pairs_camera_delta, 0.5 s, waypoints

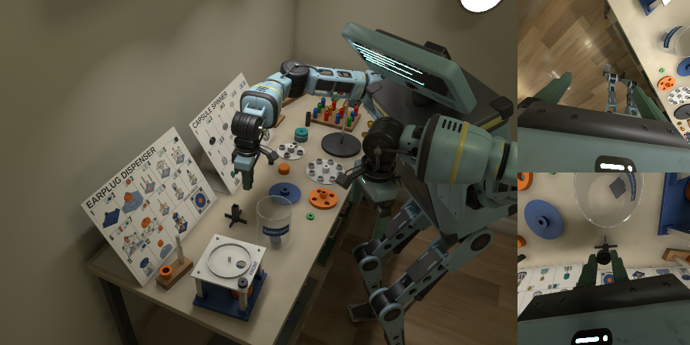R -32 32 1331, 0 77 63, -29 61 -74, 25. L 243 96 980, -1 77 64, -24 -62 75, 110. Base. Camera 1048, 1 -78 -63

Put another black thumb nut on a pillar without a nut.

R: position x=-1 y=+1 z=+0 rotation rx=+0.0 ry=+0.0 rz=+0.0 grip=-10 | L: position x=-1 y=+0 z=+0 rotation rx=+0.0 ry=+0.0 rz=+0.0 | base forward=+69 left=+84 turn_left=+0.2
